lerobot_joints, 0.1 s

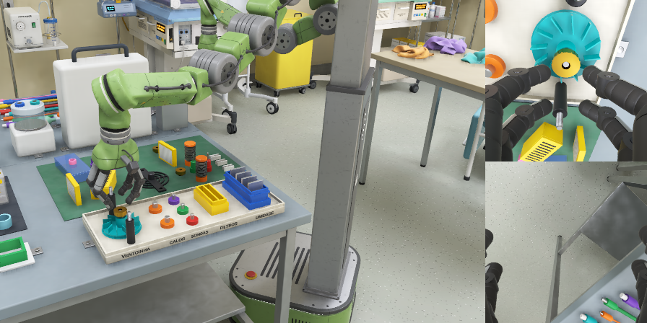R joints 0 -29 78 66 116 153 27, 443 -194 117, 0 0 -100, 1 100 0, 126, tips 18 -74 147, 18 74 147, -18 74 147, -18 -74 147. L joints 73 44 12 45 142 128 -62, 283 739 90, 12 -7 -99, 57 82 1, 28, tips 18 22 147, 18 -22 147, -18 -21 146, -18 21 146. Torso joints 703. Base. Camera -283 1585 650, 28 -86 -43, -95 -32 3
{"right_j1.pos": -0.3, "right_j2.pos": -28.7, "right_j3.pos": 77.7, "right_j4.pos": 65.5, "right_j5.pos": 115.9, "right_j6.pos": 152.8, "right_j7.pos": 26.6, "right_grip.pos": 100, "right_thumb_x.pos": 18.4, "right_thumb_y.pos": -73.8, "right_thumb_z.pos": 146.7, "right_index_x.pos": 18.4, "right_index_y.pos": 73.6, "right_index_z.pos": 146.7, "right_middle_x.pos": -18.4, "right_middle_y.pos": 73.6, "right_middle_z.pos": 146.7, "right_ring_x.pos": -18.4, "right_ring_y.pos": -73.6, "right_ring_z.pos": 146.7, "left_j1.pos": 72.9, "left_j2.pos": 44.0, "left_j3.pos": 11.7, "left_j4.pos": 44.8, "left_j5.pos": 142.3, "left_j6.pos": 127.9, "left_j7.pos": -62.1, "left_grip.pos": 22, "left_thumb_x.pos": 18.4, "left_thumb_y.pos": 22.0, "left_thumb_z.pos": 147.1, "left_index_x.pos": 18.4, "left_index_y.pos": -21.8, "left_index_z.pos": 146.6, "left_middle_x.pos": -18.4, "left_middle_y.pos": -20.9, "left_middle_z.pos": 146.3, "left_ring_x.pos": -18.4, "left_ring_y.pos": 20.9, "left_ring_z.pos": 146.3, "t1.pos": 702.9, "forward.pos": 0.0, "left.pos": 0.0, "turn_left.pos": 0.0}

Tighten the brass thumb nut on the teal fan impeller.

{"right_j1.pos": -0.4, "right_j2.pos": -28.7, "right_j3.pos": 77.7, "right_j4.pos": 65.5, "right_j5.pos": 115.9, "right_j6.pos": 152.8, "right_j7.pos": 26.6, "right_grip.pos": 100, "right_thumb_x.pos": 18.4, "right_thumb_y.pos": -73.8, "right_thumb_z.pos": 146.7, "right_index_x.pos": 18.4, "right_index_y.pos": 73.6, "right_index_z.pos": 146.7, "right_middle_x.pos": -18.4, "right_middle_y.pos": 73.6, "right_middle_z.pos": 146.7, "right_ring_x.pos": -18.4, "right_ring_y.pos": -73.6, "right_ring_z.pos": 146.7, "left_j1.pos": 73.1, "left_j2.pos": 41.9, "left_j3.pos": 10.3, "left_j4.pos": 50.9, "left_j5.pos": 144.3, "left_j6.pos": 125.2, "left_j7.pos": -31.4, "left_grip.pos": 22, "left_thumb_x.pos": 18.4, "left_thumb_y.pos": 21.9, "left_thumb_z.pos": 147.1, "left_index_x.pos": 18.4, "left_index_y.pos": -21.6, "left_index_z.pos": 146.7, "left_middle_x.pos": -18.4, "left_middle_y.pos": -21.9, "left_middle_z.pos": 146.3, "left_ring_x.pos": -18.4, "left_ring_y.pos": 21.5, "left_ring_z.pos": 146.4, "t1.pos": 702.9, "forward.pos": 0.0, "left.pos": 0.0, "turn_left.pos": 0.0}
